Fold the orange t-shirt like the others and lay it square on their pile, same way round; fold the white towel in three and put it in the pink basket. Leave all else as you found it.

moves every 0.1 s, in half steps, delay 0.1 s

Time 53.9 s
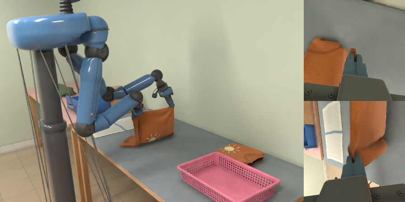C515 R465637683488567573550568446004e413619590 L524637721538591514553491415004e426606703

R480498525 L480498525 B501484500
R480500525 L482498526 B501484500
R483500524 L483500527 B501485500
R484500523 L483502524 B500486500
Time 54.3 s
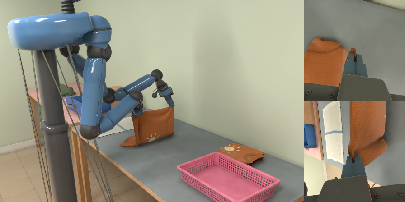C515 R465637683488567573550568446004e422619581 L524637721538591514553491415004e427609699

R484498523 L484500523 B500486500
R484498523 L484498523 B500486500
R485498521 L485498521 B501487500
R486500519 L487500518 B501488500
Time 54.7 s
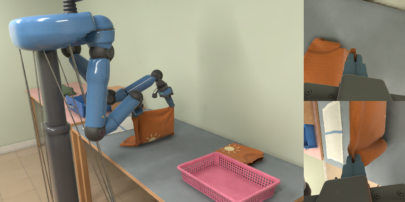C515 R465637683488567573550568446004e429620576 L524637721538591514552491415004e428610696

R487500518 L487500518 B501489500
R490500517 L488500519 B500490501
R488500516 L490500517 B500491501
R489500514 L489498514 B500492500
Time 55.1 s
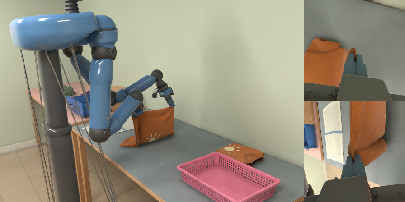C515 R466637683488567573550568446004e434620573 L524637721538591514553491415004e429611693

R490498513 L488498512 B500492499
R492498509 L492500509 B500493500
R493500507 L495500509 B500494500
R496500507 L495500509 B501496500
